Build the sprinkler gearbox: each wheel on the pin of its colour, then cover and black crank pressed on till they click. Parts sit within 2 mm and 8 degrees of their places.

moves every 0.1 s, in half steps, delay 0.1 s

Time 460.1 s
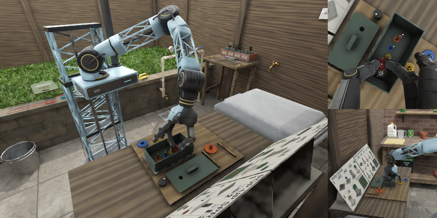C532 R510628383480594474414496551013t500481675i530595677m500518679r470594676e507516505

Rt500514494i500500499m500475488r500501500
Rt500510496i500508496m500481491r500508497
Rt500502499i500520488m500493497r500519490
Rt500497500i500522486m500502499r500522487
Rt500496501i500519486m500503500r500519487
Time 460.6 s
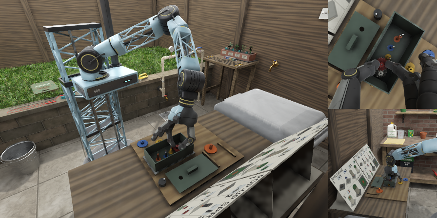C532 R510628383480594474414496551014t500481675i530608670m500518679r470607670e507516505

Ri500512491m500503500r500514489
Rt500497501
Rt500497501i500504497
R498496499r500501499
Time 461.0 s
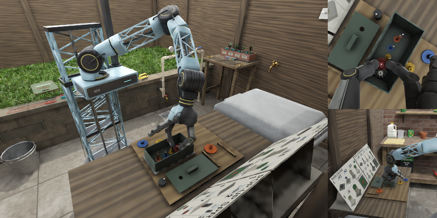C532 R510628383480594474414496551017t500479676i530623658m500519678r470624657e507516505

R498480499t500497501m500502500
R496462502500498500500t500496500m500503500
R483452513497490500500t500495500m500504500
R468454526496480499500t500497500e469448542
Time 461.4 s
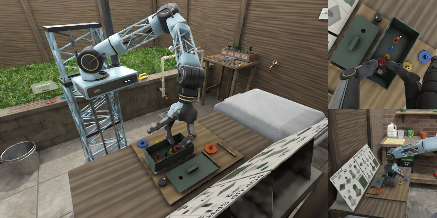C532 R510623383481594473413496550023t500475676i530625657m500522678r470624657e506514506

R451468541491468499500
R439484550490458497500
R436498550490456497500e437410538
R440500545491460499500e444424529
